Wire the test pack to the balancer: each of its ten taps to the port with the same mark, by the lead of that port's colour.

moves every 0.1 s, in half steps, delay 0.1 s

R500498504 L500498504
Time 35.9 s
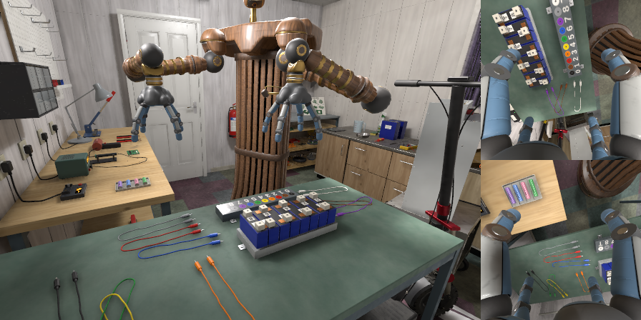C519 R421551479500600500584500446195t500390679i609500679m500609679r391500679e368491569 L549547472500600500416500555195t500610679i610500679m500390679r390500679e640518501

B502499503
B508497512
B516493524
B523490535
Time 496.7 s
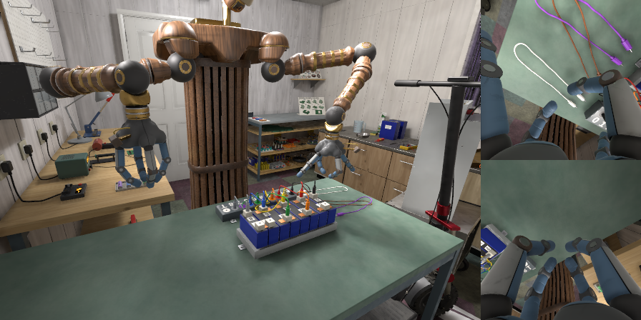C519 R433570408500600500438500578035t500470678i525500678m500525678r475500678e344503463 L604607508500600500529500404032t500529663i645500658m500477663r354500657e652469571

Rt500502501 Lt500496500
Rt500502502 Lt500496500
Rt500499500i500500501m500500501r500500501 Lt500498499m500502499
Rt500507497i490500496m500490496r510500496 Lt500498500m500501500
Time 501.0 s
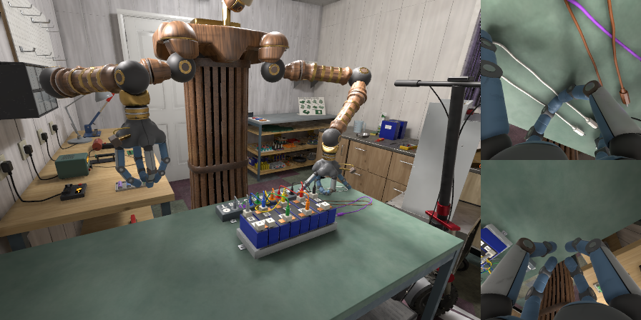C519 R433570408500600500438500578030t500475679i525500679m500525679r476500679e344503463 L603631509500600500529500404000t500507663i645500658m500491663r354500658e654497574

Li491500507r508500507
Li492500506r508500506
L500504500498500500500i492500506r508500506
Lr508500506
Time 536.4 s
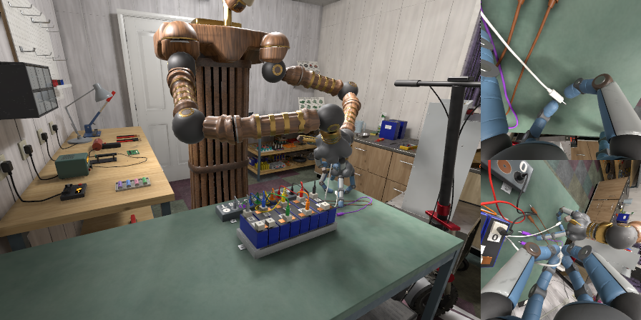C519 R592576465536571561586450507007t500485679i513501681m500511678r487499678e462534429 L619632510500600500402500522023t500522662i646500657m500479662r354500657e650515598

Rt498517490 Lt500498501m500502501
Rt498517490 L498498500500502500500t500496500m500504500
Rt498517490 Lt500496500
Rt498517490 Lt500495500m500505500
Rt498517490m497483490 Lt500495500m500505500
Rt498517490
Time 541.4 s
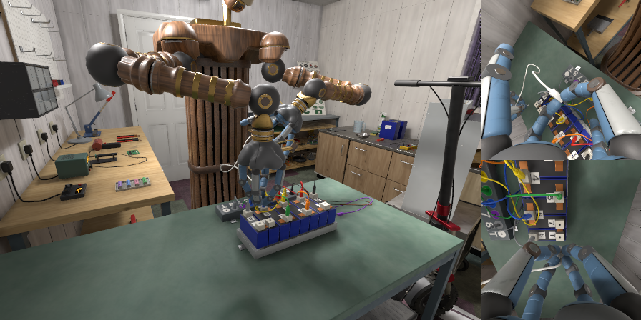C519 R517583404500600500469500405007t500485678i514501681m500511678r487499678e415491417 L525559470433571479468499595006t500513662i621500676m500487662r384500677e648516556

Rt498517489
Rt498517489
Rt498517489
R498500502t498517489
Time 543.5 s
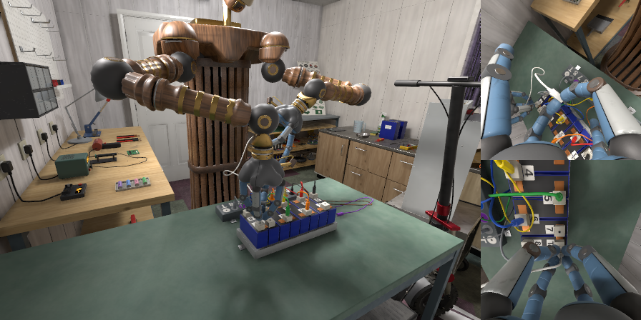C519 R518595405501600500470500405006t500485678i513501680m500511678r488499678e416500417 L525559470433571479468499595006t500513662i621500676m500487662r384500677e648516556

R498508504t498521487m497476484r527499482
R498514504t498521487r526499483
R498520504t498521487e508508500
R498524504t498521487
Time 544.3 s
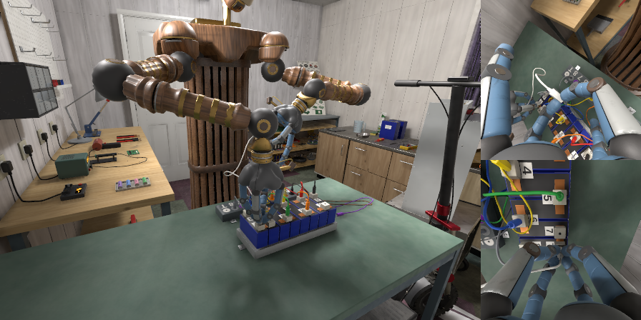C519 R517598405501600499470500405006t500485678i512502680m499511678r488499678e416501418 L525559470433571479468499595006t500513662i621500676m500487662r384500677e647516556

hold
R498518502
R498508502
R498504502
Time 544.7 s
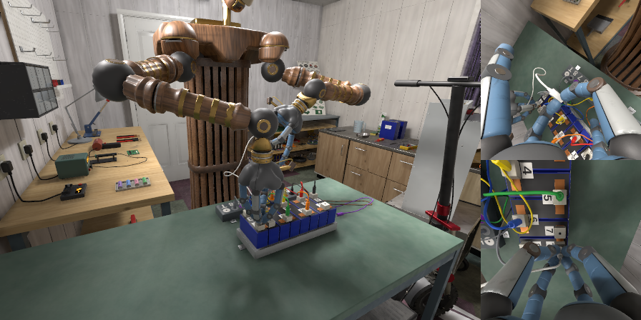C519 R517598405501600500470500405006t500485678i512502680m499511678r487499678e416501418 L525559470433571479468499595006t500513662i621500676m500487662r384500677e647516556

R498500504
R498498504
R500496504
hold
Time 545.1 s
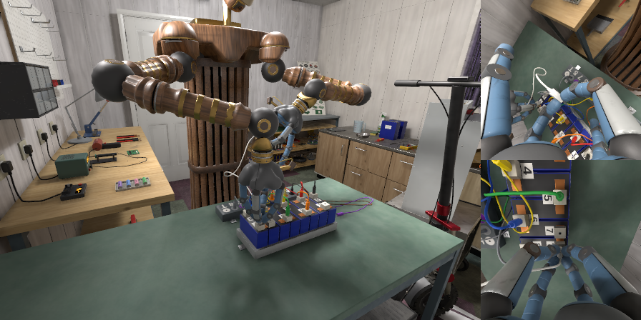C519 R517598405501600500470500405006t500485679i512502680m499511678r487499678e416501418 L525559470433571479468499595006t500513662i621500676m500487662r384500677e647516556

Rt500514492i477498485m501481488r519501488
Rt500515491i475498484m501479487r521501487
Rt500517489i472498481m500476484r524501484
R498498502t500514492i478498486m500480488r519500488
R498500502t500505498i492499496m500493497r507500497
R498504502t500499500i501500500m500501500r499500500
Rt500498500i501500500m500501500r499500500
R500502502i502500499m500502499r498500499
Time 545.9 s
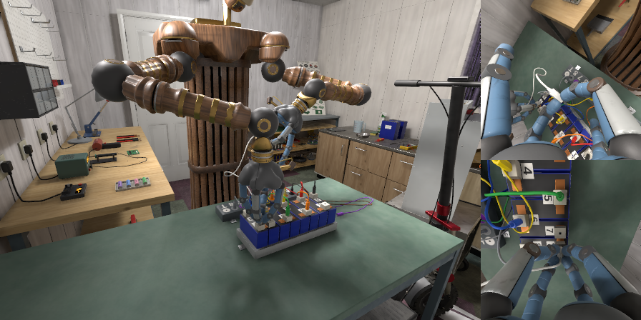C519 R517597405501600500470500405009t500483679i514503681m500512679r486499679e416501418 L525559470433571479468499595006t500513662i621500676m500487662r384500677e648516556

R500486502t500498499i502500499m500502499r498500499e506490498
R498468502t500494500i507499500m500507500r494500500e508476496
R498458502t500491500i511498499m500511500r490500500
R498454502t500494501i509498500r492500501
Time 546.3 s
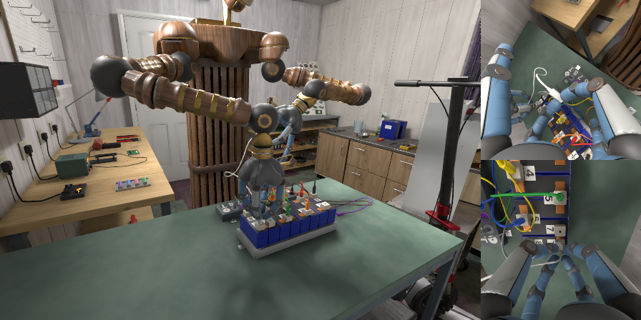C519 R517593405501600500470500405018t500479679i518502680m499516678r482500678e416498417 L525559470433571479468499595006t500513662i621500676m500487662r384500677e648516556

R498440502t500498500
R498426504500498500500i502499500m501503501
R493424516502490496500e480464503
R484434533503478488500e458472508
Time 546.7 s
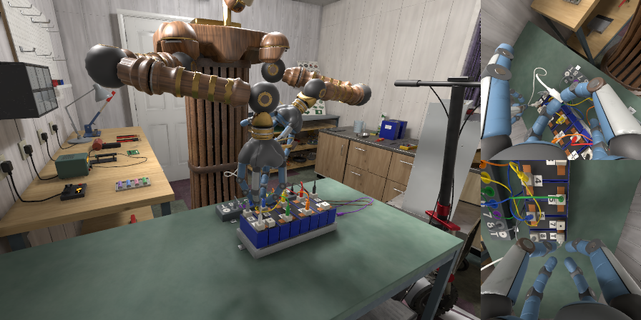C519 R517580406501600500471500404030t500475679i525500679m500525678r476500679e414492417 L525559470433571479468499595006t500513662i621500676m500487662r384500677e648516556

R475454555503462480500
R467472572503450472500
R464480578501444468500
R464482580498442466500e394548549
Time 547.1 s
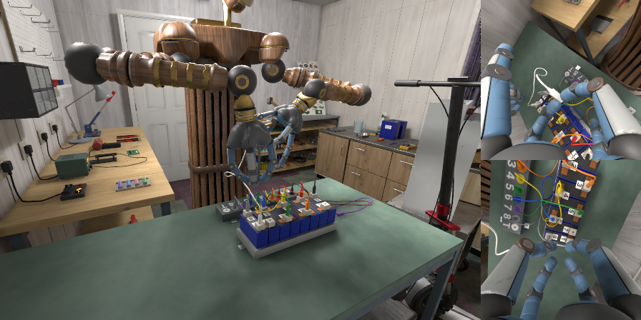C519 R512570418518598504503504400030t500475679i525500679m500525679r476500679e398490421 L525559470433571479468499595006t500513662i621500676m500487662r384500677e648517556

R466484580496444464500e397548557
R468484580492446464500e405554563
R468484582488448463500e409560572
R468482582486448463500
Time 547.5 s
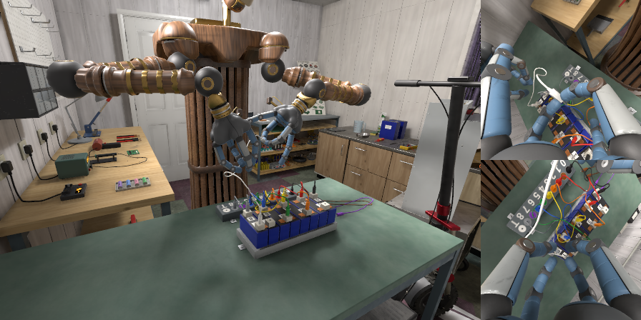C519 R505566436540591511543492410030t500475679i525500679m500525679r476500679e375500433 L525559470433571479468499595006t500513662i621500676m500487662r384500677e647517556

R466484582484450463500
R468484580482454461500 L496502502
R473486569480460465500e436560593 L478520499
R477488557483468471500e452544580 L458540496
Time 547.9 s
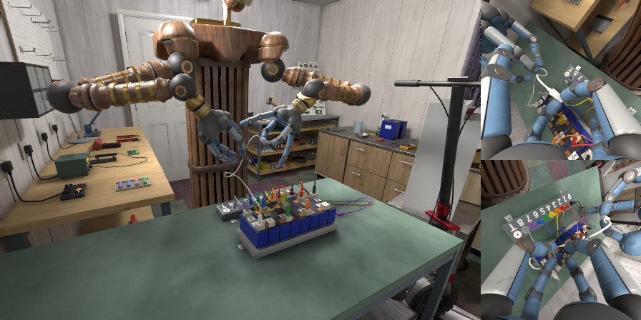C519 R498562453560578518566465434030t500475679i525500679m500525679r476500679e355515454 L524560470433571479468499595006t500513662i621500676m500487662r384500677e647517556

R484492541489478478500 L447554490498500500500
R489496527491486486500 L443556487
R497498516496492494500 L443540485
R500498506 L443520485
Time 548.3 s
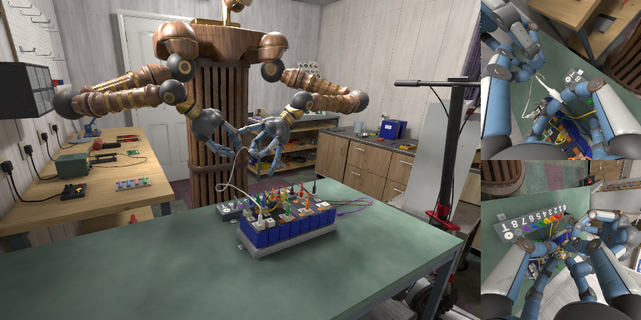C519 R494560461568570521569449448030t500475679i525500679m500525679r476500679e346523468 L512571466433571479469499595006t500513662i621500676m500487662r384500677e642524547

L449494488e474504447
Rr500501500 L458472492e480490453
L464464494e482486457
L470466493e484488463
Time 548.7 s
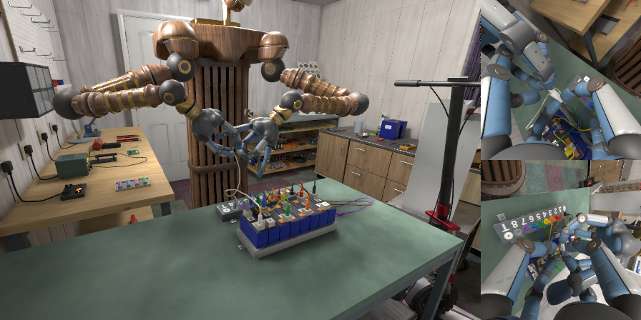C519 R494560460568570522569450448030t500475679i525500679m500525679r475500679e346523469 L501569463433571478469499595006t500513662i621500676m500487662r384500677e636526535

L484478497500500502500e491496480
L496492500e498498494
hold
hold
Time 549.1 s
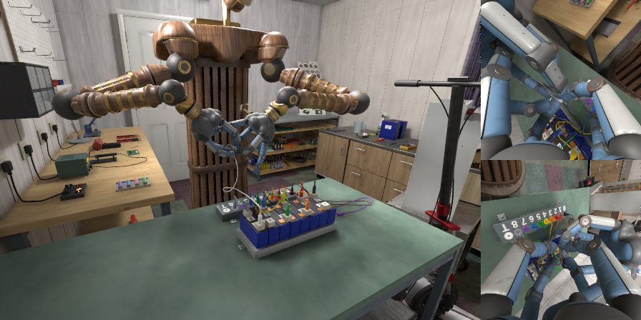C519 R494560460568570522569450448030t500475679i525500679m500525679r475500679e346523469 L498565462433571479469499595006t500513662i621500676m500487662r384500677e634524530

L500498504
hold
R500500504 L500498504
R502500506 L502496506
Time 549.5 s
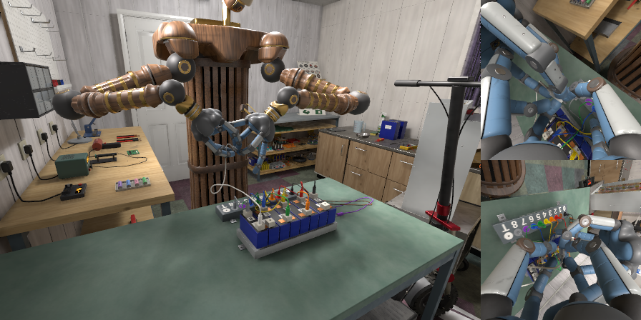C519 R494560461568570522569450448030t500475679i525500679m500525679r475500679e346523469 L498565462432571479469499595006t500513662i621500676m500487662r384500677e635524530

Ri500499500m499500500
R502500504
hold
hold
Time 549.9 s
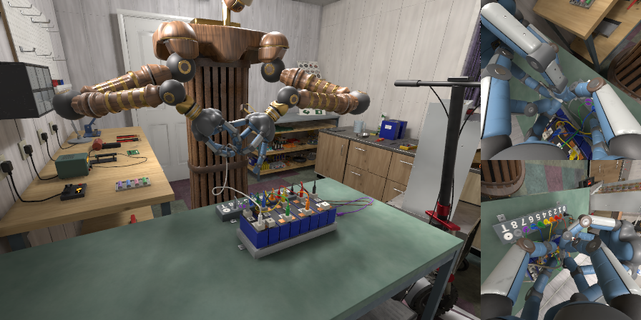C519 R494560461568570522569450448030t500475679i525500679m500525679r475500679e346523469 L498565462432571479469499595006t500513662i621500676m500487662r384500677e635524530

hold
Rt500505500i495499500m500495500r505500500
hold
Rt500505500i495500500m500495500r505500500
